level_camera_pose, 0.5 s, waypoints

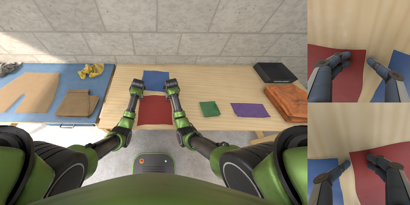R 121 754 538, 0 100 -3, -3 -3 -100, 39, tips 0 -28 145, 12 28 146, -12 28 147. L -109 754 535, 0 100 -3, -4 3 100, 38, tips 0 28 145, 12 -27 147, -12 -27 147. Base. Head 0 58. Camera 772, 0 85 53, 100 0 0
R530689384500600497497497400039t500500500i500500500m500500500 L473689384500600497496503600038t500500500i500500500m500500500 B500500500 E500500

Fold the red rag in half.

R530689384500600494497494400000t500521494i500483496m500483496 L473689383500600494496506600000t500479493i500519495m500518495
